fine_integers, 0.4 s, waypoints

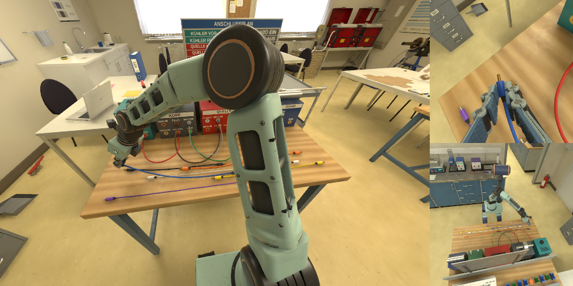R 453 451 95, 22 53 -82, 90 -43 -4, 14. Base. Head -9 41. Camera 3 122 547, 74 -11 -66, -15 -99 0
45299,45070,9545,-22914,-14231,-6956,1354,0,0,0,-1508,7200

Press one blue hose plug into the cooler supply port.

51567,47228,10178,-26135,-8902,-7847,0,8,2,0,-1484,7201
